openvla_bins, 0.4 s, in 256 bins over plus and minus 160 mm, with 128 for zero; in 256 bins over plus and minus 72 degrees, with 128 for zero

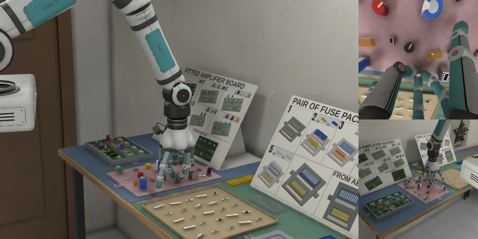R -6 166 1715, 0 96 27, 97 6 -23, 6, tips 0 -11 146, 97 -32 142, 7 9 147, -7 9 147, -94 -31 143. Base. Camera 650, 0 -96 -27

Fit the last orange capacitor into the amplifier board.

110 95 145 128 149 134 6 128 128 128 128 128 128 128 128 128 128 128 128 128 128 128 128 128 128
